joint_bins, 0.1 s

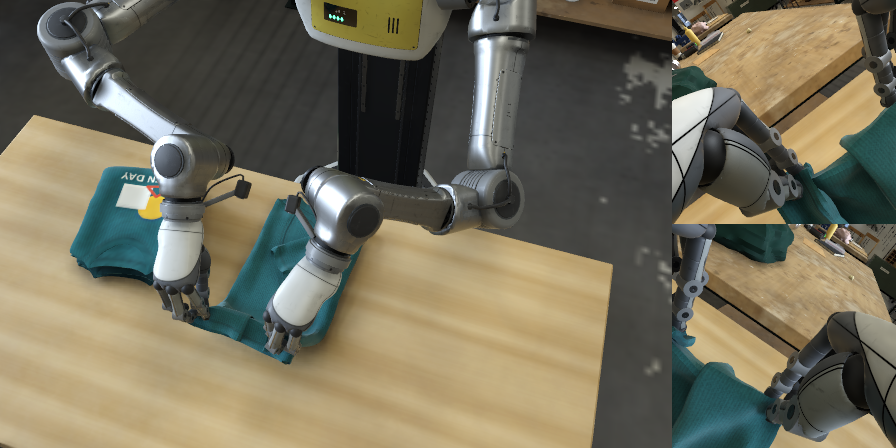R joints 72 46 -75 103 38 -62 80, 745 -74 954, 13 14 -98, 98 11 14, 0, tips 17 42 134, 25 58 137, 5 59 135, -11 51 132. L joints 48 19 -30 97 24 -83 39, 751 63 954, 11 -14 -98, -97 20 -14, 0, tips 17 -41 135, 26 -56 136, 8 -58 135, -11 -51 131. Torso joints 688. Base. Camera 1201 299 1908, -57 -19 -80, -31 95 0

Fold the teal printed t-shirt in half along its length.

127 130 129 136 124 123 132 0 128 128 128 128 128 128 128 128 128 128 128 128 125 129 129 137 125 125 131 0 128 128 128 128 128 128 128 128 128 128 128 128 128 128 128 128
